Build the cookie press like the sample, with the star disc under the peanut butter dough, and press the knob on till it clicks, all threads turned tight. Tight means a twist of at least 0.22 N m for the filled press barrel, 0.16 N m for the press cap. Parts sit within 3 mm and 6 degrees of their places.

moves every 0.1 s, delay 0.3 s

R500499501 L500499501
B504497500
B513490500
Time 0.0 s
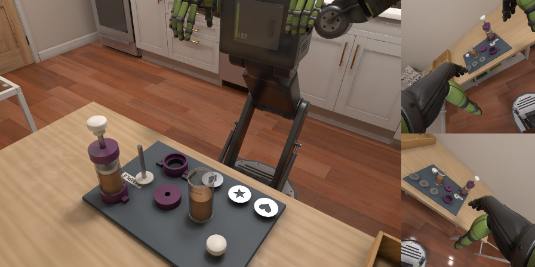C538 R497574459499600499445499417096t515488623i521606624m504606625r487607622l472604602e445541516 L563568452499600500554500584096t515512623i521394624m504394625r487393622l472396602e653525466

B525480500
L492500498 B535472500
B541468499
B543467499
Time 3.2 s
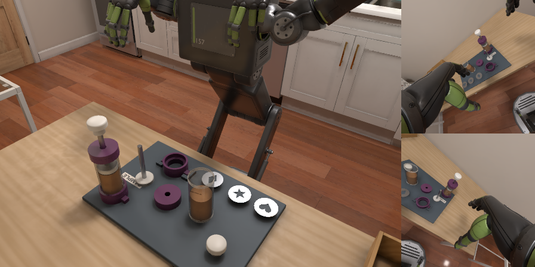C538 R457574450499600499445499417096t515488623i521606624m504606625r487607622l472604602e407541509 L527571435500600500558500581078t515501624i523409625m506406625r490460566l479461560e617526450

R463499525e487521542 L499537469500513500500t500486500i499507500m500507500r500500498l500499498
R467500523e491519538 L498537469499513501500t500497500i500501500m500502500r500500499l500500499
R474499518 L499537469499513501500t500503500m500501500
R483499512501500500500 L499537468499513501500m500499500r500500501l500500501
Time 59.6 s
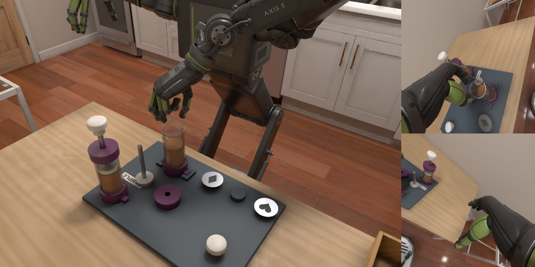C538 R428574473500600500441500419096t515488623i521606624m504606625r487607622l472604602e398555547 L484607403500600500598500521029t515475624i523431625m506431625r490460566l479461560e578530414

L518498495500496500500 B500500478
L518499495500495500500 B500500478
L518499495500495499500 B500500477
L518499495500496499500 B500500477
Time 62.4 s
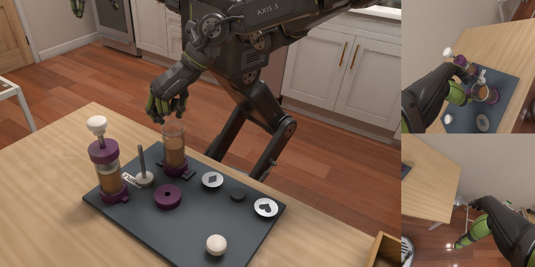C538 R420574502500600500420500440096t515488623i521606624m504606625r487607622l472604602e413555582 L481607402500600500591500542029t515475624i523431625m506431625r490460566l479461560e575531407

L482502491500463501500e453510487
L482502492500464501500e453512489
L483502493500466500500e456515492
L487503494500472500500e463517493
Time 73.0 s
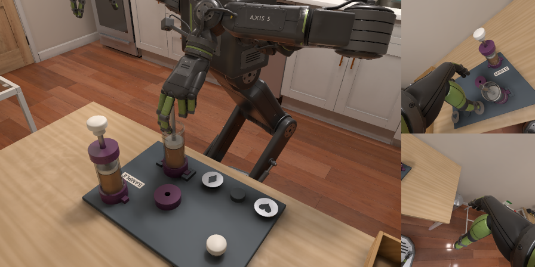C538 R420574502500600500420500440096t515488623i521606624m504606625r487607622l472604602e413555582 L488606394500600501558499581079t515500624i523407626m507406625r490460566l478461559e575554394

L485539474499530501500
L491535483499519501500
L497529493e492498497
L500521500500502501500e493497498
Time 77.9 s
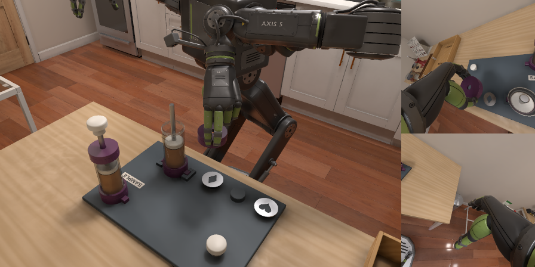C538 R420574502500600500420500440096t515488623i521606624m504606625r487607622l472604602e413555582 L507604388499600500490500599056t515487624i523417625m506416625r490458556l478459551e580552396

L474485521501482499500
L484493514501489500500
L493500507500494501500e486499501
L499504502t500471494r500499499e493506495
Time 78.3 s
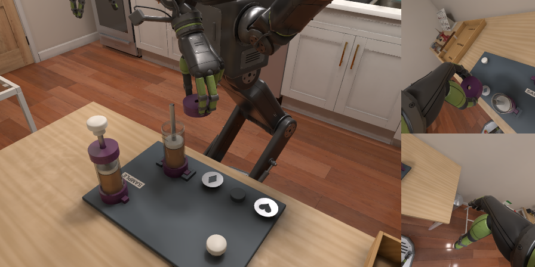C538 R420574502500600500420500440096t515488623i521606624m504606625r487607622l472604602e413555582 L496592399500600499447501585056t515487624i523417625m506416625r490458556l478459551e555527405

L501503500
L501500500501500500500
hold
hold
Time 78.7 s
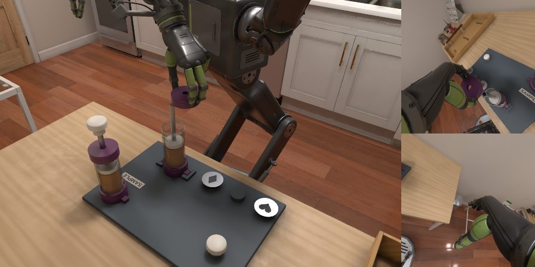C538 R420574502500600500420500440096t515488623i521606624m504606625r487607622l472604602e413555582 L491591403500600499438501578056t515487624i523417625m506416625r490458556l478459551e546525406

hold
hold
L502500500
L502500499
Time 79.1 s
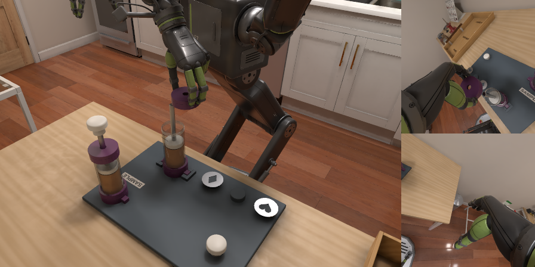C538 R420574502500600500420500440096t515488623i521606624m504606625r487607622l472604602e413555582 L491592403500600500438500578056t515487624i523417625m506415625r490457556l478459551e546525406

hold
hold
hold
L492501503
L483503505
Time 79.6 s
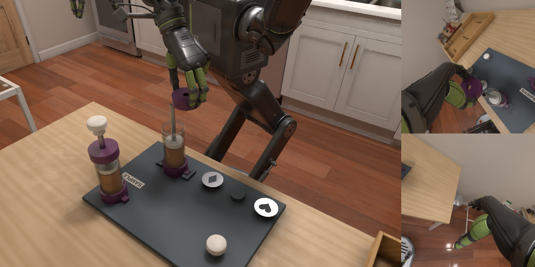C538 R420574502500600500420500440096t515488623i521606624m504606625r487607622l472604602e413555582 L492592403500600500438500578056t515487624i523417625m506415625r490457556l478459551e547525406

L480506505
L483507504e481507496
L492509503e488511492
L499510501
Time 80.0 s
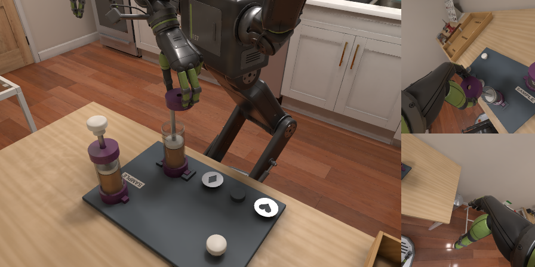C538 R420574502500600500420500440096t515488623i521606624m504606625r487607622l472604602e413555582 L486593404500600500438500578056t515487624i523417625m506415625r490457556l478459551e542525407

L502509500
L502507500
hold
hold
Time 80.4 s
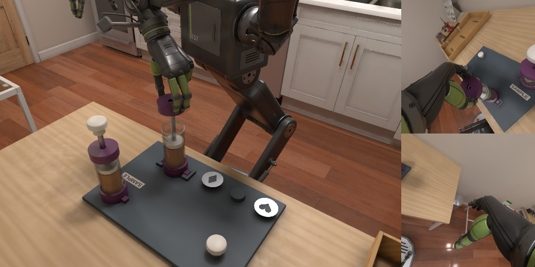C538 R420574502500600500420500440096t515488623i521606624m504606625r487607622l472604602e413555582 L483598405500600500438500578056t515487624i523417625m506415625r490457556l478459551e536527405

hold
hold
L502509500
L502519500
L502522500e493510493
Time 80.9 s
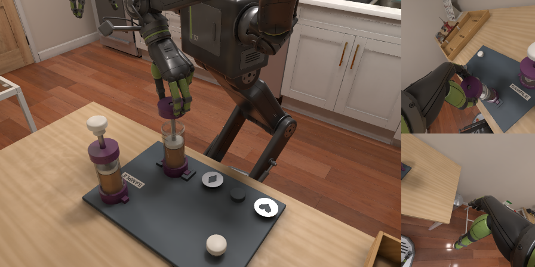C538 R420574502500600500420500440096t515488623i521606624m504606625r487607622l472604602e413555582 L483599405500600500438500578056t515487624i523417625m506415625r490457556l478459551e536528405

L501520500e494511492
L501515500
L502509501
L502503501
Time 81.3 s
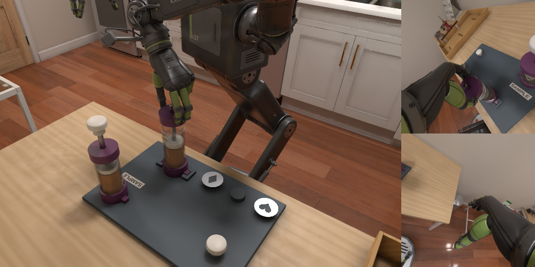C538 R420574502500600500420500440096t515488623i521606624m504606625r487607622l472604602e413555582 L483606405500600500438500578056t515487624i523417625m506415625r490457556l478459551e533531403

hold
L501502500
hold
hold
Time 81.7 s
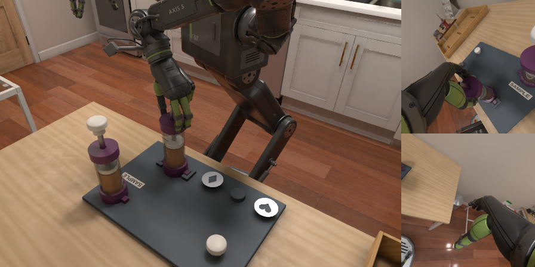C538 R420574502500600500420500440096t515488623i521606624m504606625r487607622l472604602e413555582 L483610405500600500438500578056t515487624i523417625m506415625r490457556l478459551e532532402

L502500501
L502497501
L501497501
L501497501
L501499501t502471494m500518496
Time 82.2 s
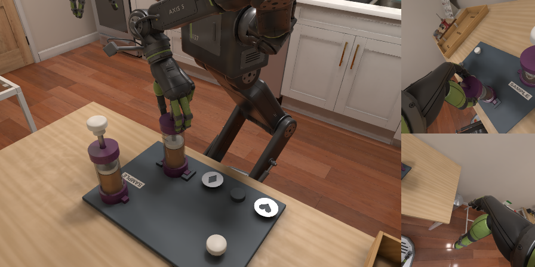C538 R420574502500600500420500440096t515488623i521606624m504606625r487607622l472604602e413555582 L483610405500600500438500578056t514487624i523417625m506415625r490457556l478459551e532532402

L501501501
L501502501
L501502500e499504497
L501502500
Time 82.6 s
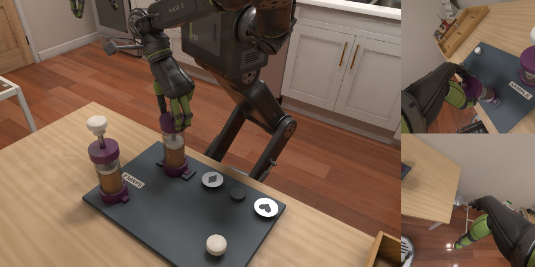C538 R420574502500600500420500440096t515488623i521606624m504606625r487607622l472604602e413555582 L483610405500600500438500578056t514487624i523417625m506415625r490457556l478459551e532532402

hold
hold
hold
hold
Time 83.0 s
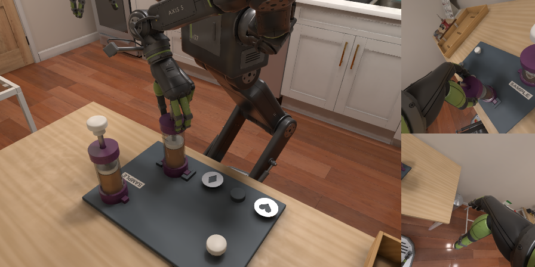C538 R420574502500600500420500440096t515488623i521606624m504606625r487607622l472604602e413555582 L483611405500600500438500578056t515487624i523417625m506415625r490457556l478459551e532533401

hold
Lt502470494i499513499
L501502500t502469493m500519496
L501504500500505500500
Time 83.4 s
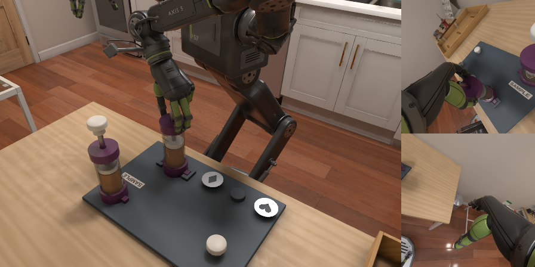C538 R420574502500600500420500440096t515488623i521606624m504606625r487607622l472604602e413555582 L483611405500600500438500578056t515487624i523417625m506415625r490457556l478459551e531533401

L502503500500522500500
L503501500501539501500
L504501500501546501500
L504501500500547500500
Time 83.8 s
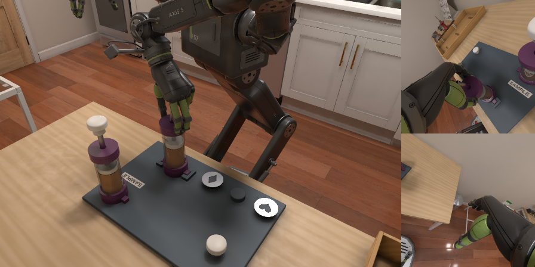C538 R420574502500600500420500440096t515488623i521606624m504606625r487607622l472604602e413555582 L483612405501600500444501583056t515487624i523417625m507416625r490457556l478459551e531534401

L504501500500548500500
L504500500501548500500
L504500501500548500500
L503501501500547501500
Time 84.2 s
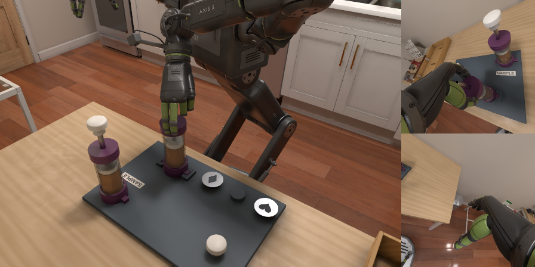C538 R420574502500600500420500440096t515488623i521606624m504606625r487607622l472604602e413555582 L483612405500600500508500600056t517487624i523417625m507416625r490457556l478459551e546535398

L503501501500548501500
L503500500500548500500
L502500500500547500500t499468493i499514499
L501501500500547501500
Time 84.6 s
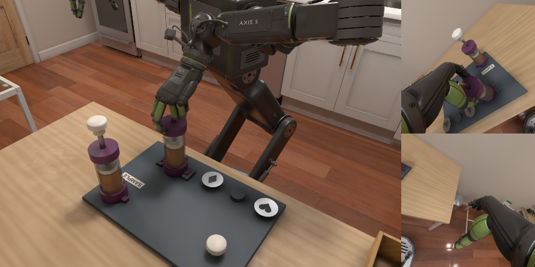C538 R420574502500600500420500440096t515488623i521606624m504606625r487607622l472604602e413555582 L484613405500600500572500570056t517487624i523417625m507416625r490457556l478459551e570548394

L501501499500547500500
L501501499500546500500
L501501499500547500500
L501501498500547500500
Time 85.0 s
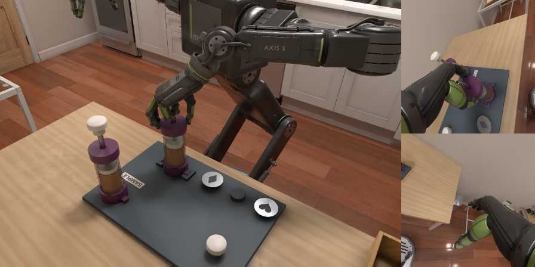C538 R420574502500600500420500440096t515488623i521606624m504606625r487607622l472604602e413555582 L484613405500600500600500506056t517487624i523417625m507416625r490457556l478459551e583563395

L501501498500547500500
L501502499499547500500
L500502499499547500500
L500502499499548499500
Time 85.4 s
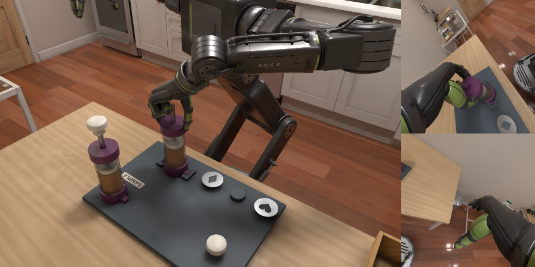C538 R420574502500600500420500440096t515488623i521606624m504606625r487607622l472604602e413555582 L484613404500600500579500439056t516487624i523417625m507416625r490457556l478459551e577560393

L501501499499548499500t499469493m499519495
L501501499499548499500
L500502499499547500500t499478496i499510499m500513497
L500502500499547500500t501494500i500503500m501504500
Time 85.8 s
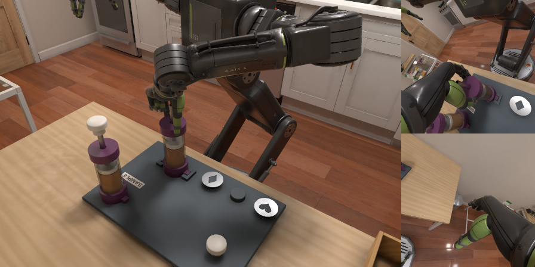C538 R420574502500600500420500440096t515488623i521606624m504606625r487607622l472604602e413555582 L484613404500600500519500402056t516487624i523417625m507416625r490457556l478459551e560555389

L501501500499546500500t501501500i500499500m501499500
L501501500499531500500t501503500i500497500m500497500
L501501499500512500500t500505500i500494500m500495500r500500501
L502500500500503500500t499513499i500489500m500489500r500501502l500501504
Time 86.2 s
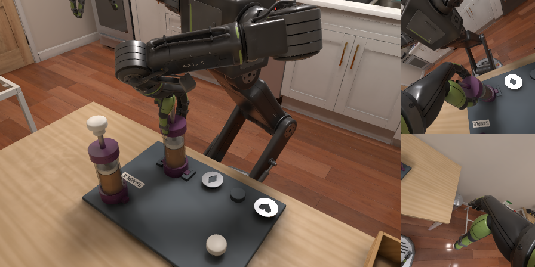C538 R420574502500600500420500440096t515488623i521606624m504606625r487607622l472604602e413555582 L484613404499600500451500413058t515488625i523416625m507415625r490457556l478459551e542553389

Lt499510500i500492500m500494500r500502506l500501503
L501499500499499500500t500505500i500499500m499500500r500501504l501502506
L501499500500483499500t500499500r500503504l501501504e508494501
L501499501500462500500m500502500r500502503l501501504
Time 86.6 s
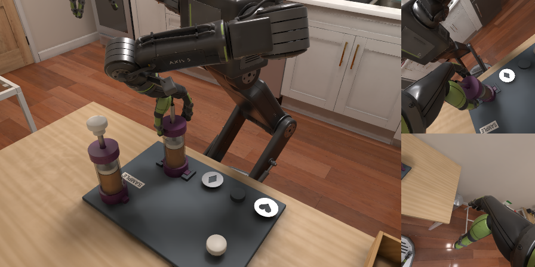C538 R420574502500600500420500440096t515488623i521606624m504606625r487607622l472604602e413555582 L484613404500600500435500424076t515497624i523407625m507406625r490458558l478459553e537552390

L501498500500452500500r500501503
L502499500501449500500
L502499500500449501500r500499502l500500501
L502498501500450501500
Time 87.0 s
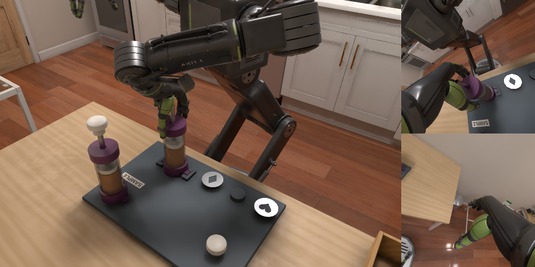C538 R420574502500600500420500440096t515488623i521606624m504606625r487607622l472604602e413555582 L484613404500600499467499405076t515498624i523408625m506408625r490461563l479461558e542551390

L501498502501450500500
L501498501501450500500
L501498501500452501500
L501498502500455501500e533510510
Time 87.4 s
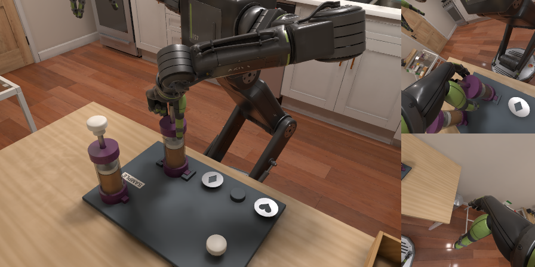C538 R420574502500600500420500440096t515488623i521606624m504606625r487607622l472604602e413555582 L485614404500600500543500410075t515498624i523408625m507408625r490460565l478461560e562553390

L500499503501458500500
L500499502501460500500e516503507
L500498502500462500500
L500499502500463500500
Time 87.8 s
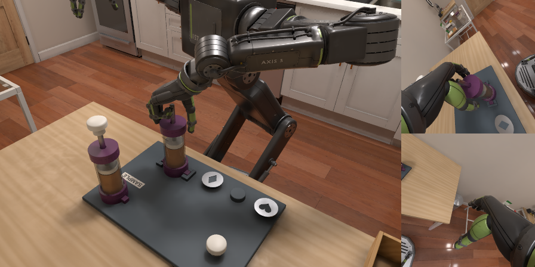C538 R420574502500600500420500440096t515488623i521606624m504606625r487607622l472604602e413555582 L485614404500600500592500460075t515498624i523408625m507408625r490460565l478461560e579557394

L501500501501463499500e495481504
L501500501501462499500e488484500
L500500501500459500500e478487495
L500500500500457500500e468488492
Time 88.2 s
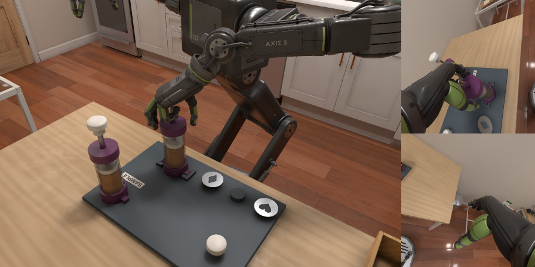C538 R420574502500600500420500440096t515488623i521606624m504606625r487607622l472604602e413555582 L485614405500600500599500517075t515498624i523408625m507408625r490460565l478461560e583555397

L500500500500454500500e456477495
L500500500501450499500
L499499500501449500500
L499499500500449500500e441475509
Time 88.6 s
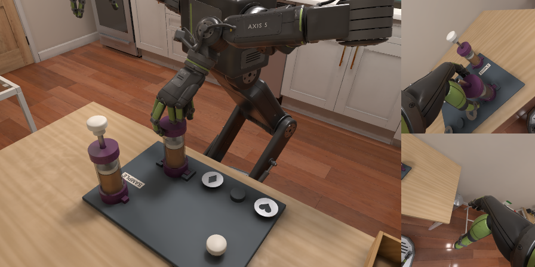C538 R420574502500600500420500440096t515488623i521606624m504606625r487607622l472604602e413555582 L485614404500600500570500572075t515498624i523408625m507408625r490460565l478461560e574549396

L500499500500449499500e446492505
L500500500500449499500t500495500i500503500m500504500
L501500499500449500500t500494500i500505500m500505500e460497508
L501498499500451500500t500494500m500505500e470503504
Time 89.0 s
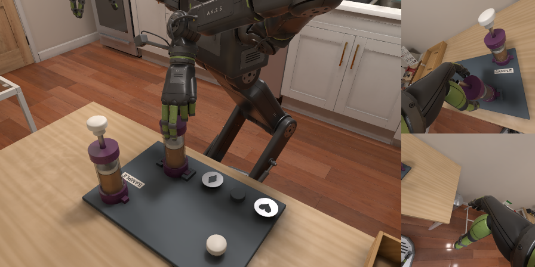C538 R420574502500600500420500440096t515488623i521606624m504606625r487607622l472604602e413555582 L484613405500600500500500600075t515498624i523408625m507408625r490460565l478461560e550535398

L501499500500467500500t500499500i500505500m500505500
L501500500500487500500i500505500m500505500
Li500505500m500505500
L502499499i500505500m500505500
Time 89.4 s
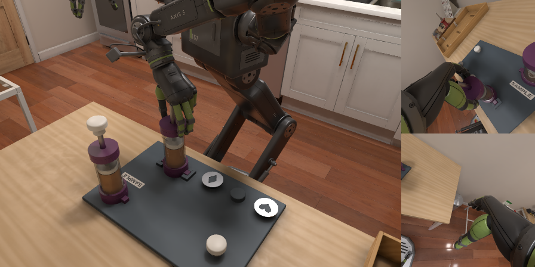C538 R420574502500600500420500440096t515488623i521606624m504606625r487607622l472604602e413555582 L484613405500600500433500574066t515494624i523413625m506413625r490460565l478461560e532534400

Li500505500m500505500
Lt501495501i500501500m500501500
L501499500500509500500t501482500i500505500m500506499r500500499l500500498
L501499501500530501500t502470497i499511499m500511497r500500497l501500497e516502495
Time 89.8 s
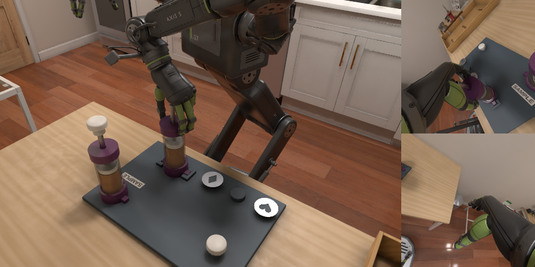C538 R420574502500600500420500440096t515488623i521606624m504606625r487607622l472604602e413555582 L484613404500600500429500571062t515495624i523418626m506419626r490460565l478461560e530535401

L501500501500547501500t502465494i499515498m499515496
L502500500500553501500i499516498r500500497l501499497
L502500501500554500500i499518497m500517495r500500497e547515487
L502500501499554500500l501500498
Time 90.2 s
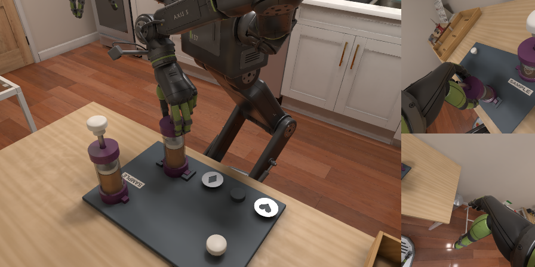C538 R420574502500600500420500440096t515488623i521606624m504606625r487607622l472604602e413555582 L484613405500600501453500589058t515492625i524418626m506419625r490460563l479461557e534535400

L502500501499554501500r500500497l500500498
L502500501499553501500
L502499501499550501500t501467494m499516496r500499497l500500498e555534501
L501499500499546501500e544523507
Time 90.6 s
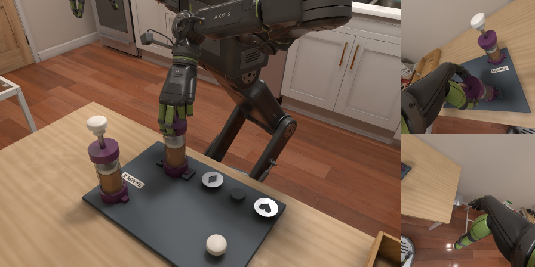C538 R420574502500600500420500440096t515488623i521606624m504606625r487607622l472604602e413555582 L484613404500600501533499594057t516492625i524419625m507420625r490460560l479460555e554541395

L500499500500542501500l500499498e531518507
L500499500500539501500
L500499499500538501500r499499499
L500499499499538501500
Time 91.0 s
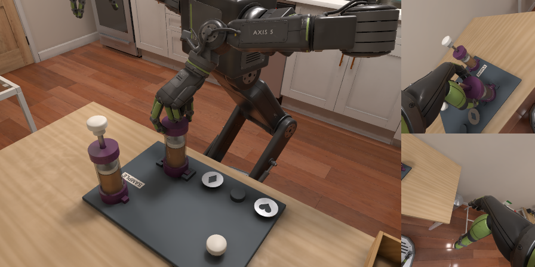C538 R420574502500600500420500440096t515488623i521606624m504606625r487607622l472604602e413555582 L484614404501600500588500547057t516492625i524419625m506420625r490459557l479460552e577554395

L500499499499538501500
L500499499499539501500t500467494r500498499l500499500
L500499499500540501500
L500500499500543501500
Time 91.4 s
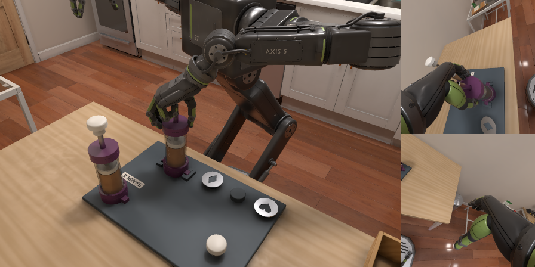C538 R420574502500600500420500440096t515488623i521606624m504606625r487607622l472604602e413555582 L485614405501600500600499490056t515491625i524420625m506420625r490459556l478459551e583560395

L500500500499547501500
L500500501499550500500
L500500500500553500500
L500501500500554500500
